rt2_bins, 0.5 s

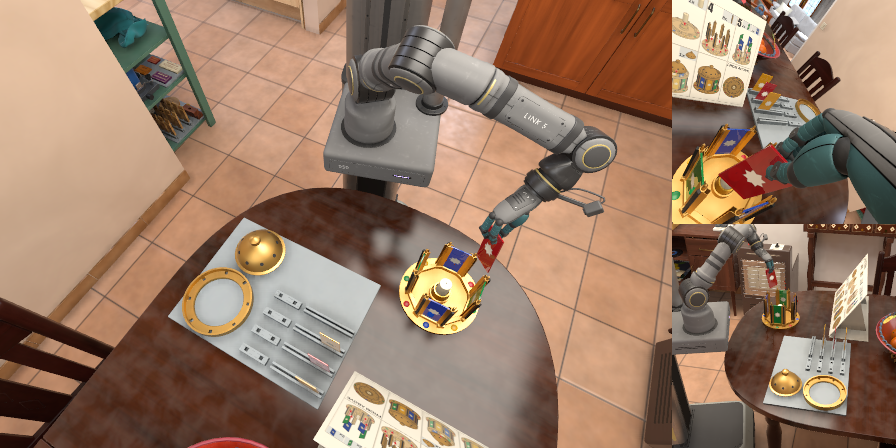R 382 314 267, 17 1 -98, 47 -88 7, 0, tips 13 35 105, 18 46 105, 3 46 106. Base. Camera 776 93 918, -48 -13 -87, -22 97 -2

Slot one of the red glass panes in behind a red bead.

0 128 128 126 128 128 128 255 128 128 128 128 128 128 128 128 128 128 128 128
